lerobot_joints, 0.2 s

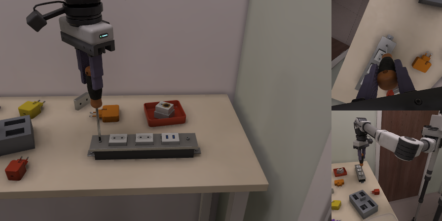R joints -58 94 79 110 82 99 155, 703 27 194, 0 0 -100, 45 89 1, 28. Torso joints 548. Base. Camera 208 -280 474, 81 24 -53, 30 -95 2
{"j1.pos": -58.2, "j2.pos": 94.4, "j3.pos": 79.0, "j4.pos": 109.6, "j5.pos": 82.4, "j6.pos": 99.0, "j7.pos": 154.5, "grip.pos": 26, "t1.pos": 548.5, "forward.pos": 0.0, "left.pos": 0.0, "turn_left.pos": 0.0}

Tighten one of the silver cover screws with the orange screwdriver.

{"j1.pos": -58.2, "j2.pos": 94.4, "j3.pos": 79.0, "j4.pos": 109.6, "j5.pos": 82.4, "j6.pos": 98.9, "j7.pos": 154.7, "grip.pos": 17, "t1.pos": 548.5, "forward.pos": 0.1, "left.pos": 0.0, "turn_left.pos": 0.0}
